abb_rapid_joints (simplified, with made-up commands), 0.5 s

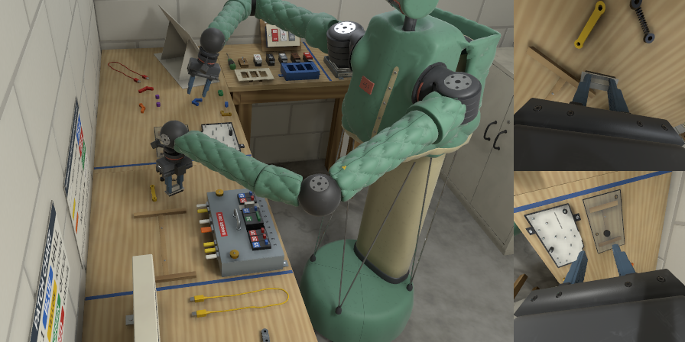R joints 75 89 -72 133 -104 86 -23, 565 -500 232, 25 -13 -96, 88 -38 28, 47. L joints 73 3 -82 75 -110 90 -14, 808 -234 64, 4 -2 -100, -100 -9 -4, 31. Torso joints 730. Base. Camera 1388 973 1137, -49 -63 -60, -82 58 5
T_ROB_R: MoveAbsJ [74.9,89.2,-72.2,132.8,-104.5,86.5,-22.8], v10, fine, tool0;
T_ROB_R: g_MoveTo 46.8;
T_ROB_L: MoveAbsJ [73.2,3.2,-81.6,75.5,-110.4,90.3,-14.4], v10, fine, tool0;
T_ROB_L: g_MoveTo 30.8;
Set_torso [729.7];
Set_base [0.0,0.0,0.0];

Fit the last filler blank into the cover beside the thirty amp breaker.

T_ROB_R: MoveAbsJ [74.9,89.2,-72.2,132.8,-104.5,86.4,-22.9], v10, fine, tool0;
T_ROB_L: MoveAbsJ [75.4,14.5,-80.6,97.6,-117.4,85.5,-11.5], v300, fine, tool0;
T_ROB_L: g_MoveTo 20.9;
